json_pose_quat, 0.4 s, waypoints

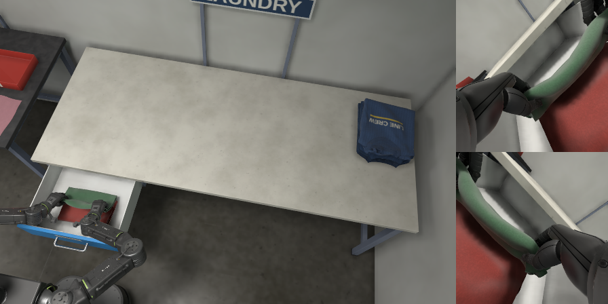R 533 -86 724, 23 4 -97, 96 17 24, 3, tips 18 32 104, 17 49 106, 3 47 105, -11 41 102, -23 43 92. L 533 108 722, 23 -4 -97, -96 17 -23, 0, tips 20 -36 103, 19 -51 107, 4 -44 104, -11 -41 102, -23 -42 92. Base. Camera 100 -796 2467, 45 6 -89, 18 -98 2
{"right": {"position": [0.533, -0.086, 0.724], "rotation": [0.076, 0.636, 0.762, 0.091], "gripper": 0.003, "thumb": [0.018, 0.032, 0.104], "index": [0.017, 0.049, 0.106], "middle": [0.003, 0.047, 0.105], "ring": [-0.011, 0.041, 0.102], "little": [-0.023, 0.043, 0.092]}, "left": {"position": [0.533, 0.108, 0.722], "rotation": [0.076, -0.638, 0.761, -0.091], "gripper": 0.000, "thumb": [0.020, -0.036, 0.103], "index": [0.019, -0.051, 0.107], "middle": [0.004, -0.044, 0.104], "ring": [-0.011, -0.041, 0.102], "little": [-0.023, -0.042, 0.092]}, "base": [0.000, 0.000, 0.000]}

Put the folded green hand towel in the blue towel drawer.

{"right": {"position": [0.517, -0.086, 0.705], "rotation": [0.046, 0.639, 0.766, 0.053], "gripper": 0.000, "thumb": [0.017, 0.064, 0.087], "index": [0.016, 0.029, 0.097], "middle": [0.004, 0.037, 0.100]}, "left": {"position": [0.517, 0.108, 0.704], "rotation": [0.044, -0.641, 0.764, -0.056], "thumb": [0.018, -0.064, 0.087], "index": [0.016, -0.029, 0.097], "middle": [0.003, -0.039, 0.101]}}
